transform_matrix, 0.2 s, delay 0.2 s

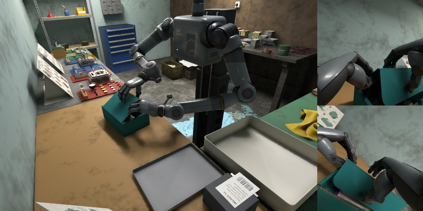R 514 14 134, 42 6 -90, 89 14 43, 63, tips 16 5 123, 27 85 124, 6 84 125, -16 84 121. L 530 101 134, 47 -78 -42, -73 -8 -68, 1, tips 16 -35 123, 24 -50 124, 6 -55 124, -14 -58 121. Base. Camera 797 857 597, -42 -76 -50, -86 50 -5
right matrix: -0.154 0.893 0.422 0.514 0.988 0.143 0.059 0.014 -0.008 0.426 -0.905 0.134; gripper: 0.063; thumb: 0.016 0.005 0.123; index: 0.027 0.085 0.124; middle: 0.006 0.084 0.125; ring: -0.016 0.084 0.121
left matrix: -0.498 -0.728 0.472 0.530 -0.624 -0.077 -0.778 0.101 0.602 -0.681 -0.416 0.134; gripper: 0.001; thumb: 0.016 -0.035 0.123; index: 0.024 -0.050 0.124; middle: 0.006 -0.055 0.124; ring: -0.014 -0.058 0.121
base: 0.000 0.000 0.000

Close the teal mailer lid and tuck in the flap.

right matrix: -0.151 0.925 0.349 0.512 0.989 0.142 0.051 0.015 -0.003 0.352 -0.936 0.113; gripper: 0.048; thumb: 0.018 0.013 0.123; index: 0.027 0.084 0.124
left matrix: -0.592 -0.607 0.529 0.522 -0.633 -0.055 -0.772 0.099 0.498 -0.792 -0.352 0.120; gripper: 0.000; thumb: 0.016 -0.034 0.123; index: 0.024 -0.052 0.124; middle: 0.006 -0.056 0.124; ring: -0.014 -0.059 0.121
